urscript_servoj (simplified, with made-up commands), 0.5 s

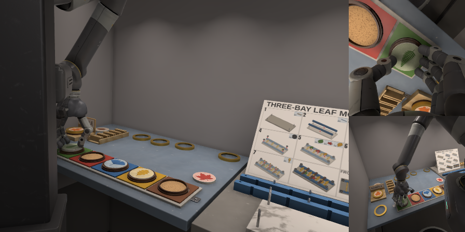R joints 54 55 42 132 -97 39 -21, 420 -80 50, 0 1 -100, 31 95 1, 51, tips 0 -35 175, 30 32 177, 0 39 178, -30 31 177. Torso joints 920. Base. Camera -583 -176 358, 94 -30 -19, -29 -95 7
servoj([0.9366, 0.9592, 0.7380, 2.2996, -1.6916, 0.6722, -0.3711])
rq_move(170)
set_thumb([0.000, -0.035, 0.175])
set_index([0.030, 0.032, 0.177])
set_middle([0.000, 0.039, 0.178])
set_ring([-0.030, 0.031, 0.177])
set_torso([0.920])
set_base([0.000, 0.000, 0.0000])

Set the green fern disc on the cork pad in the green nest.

servoj([0.9192, 0.9717, 0.7211, 2.2958, -1.7271, 0.6706, -0.3269])
rq_move(194)
set_thumb([0.000, -0.023, 0.172])
set_index([0.030, 0.029, 0.176])
set_middle([0.000, 0.029, 0.176])
set_ring([-0.030, 0.028, 0.176])
set_base([0.000, 0.000, 0.0001])
